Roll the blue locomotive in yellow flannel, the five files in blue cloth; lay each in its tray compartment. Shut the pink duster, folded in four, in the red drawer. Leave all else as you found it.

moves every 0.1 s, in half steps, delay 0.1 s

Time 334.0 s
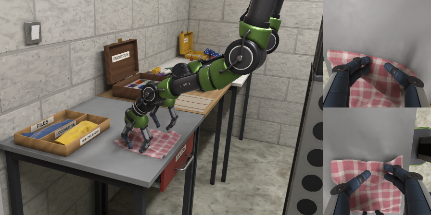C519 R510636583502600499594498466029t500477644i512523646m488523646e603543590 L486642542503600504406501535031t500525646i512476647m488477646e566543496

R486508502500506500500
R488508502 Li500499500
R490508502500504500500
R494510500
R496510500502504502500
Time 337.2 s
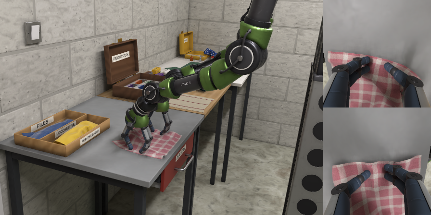C519 R505643586501600500592499461030t500477646i512524647m488523647e593541589 L486642541501600500406501535031t500524646i512477647m488477646e566543496

hold
Rt500497500
Lt500501500
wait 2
R502504502 L504504498t500501500
hold
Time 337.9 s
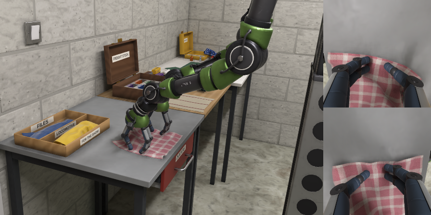C519 R505643586501600500592499461031t500475645i512524647m488523647e593541589 L486643540501600500406501535031t500524645i512477647m488477646e566543496

hold
Rm500501500 L502506498
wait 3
Rt500502500i500498500m500498500 Lt500498500i500502500m500501500
Rt500508498i500494498m500493498 Lt500492498i500507498m500506499
Rt500513496i500489497m500489497 Lt500487496i500511497m500510498
Rt500514495i500488497m500488497 Lt500486495i500511497m500511497
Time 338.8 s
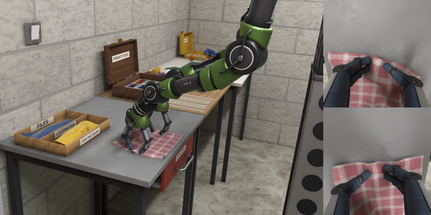C519 R505643586501600500592499461024t500479644i512520646m488520646e593541589 L486643540501600499406501535023t500520644i512480646m488480646e566543496

R504502500500500502500t500511497i500491498m500491498 Lt500489497i500509498m500509498
Rt500507498i500493498m500493498 L502500498t500493498i500507498m500507498
R502502500t500505499i500494499m500495499 L502500498t500495499i500506499m500505499
Rt500502500i500497500m500497500 L502502498
R502504500t500499502i500500501m500500501 Lt500498500i500505499m500501500
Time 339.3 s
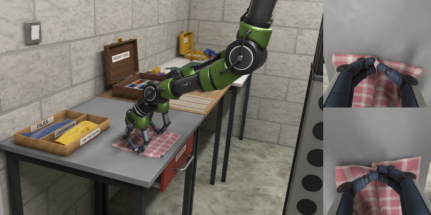C519 R505644586500600500592500461000t500493640i512508643m488508643e593541589 L486643540501600499406501535003t500509641i512487644m488491643e566543496

R502504500t500497503i500502502m500501502 L502504498t500500501i500504500m500499501
R502506500t500496503i500503502m500503502 Lt500502502i500502501m500497502
Rt500496502 Lt500502502i500501501m500496502
R502506500t500496502i500503502 Lt500498500i500503500m500500501
R502504502t500495502i500504502m500504502 Lt500495498i500505499m500503499
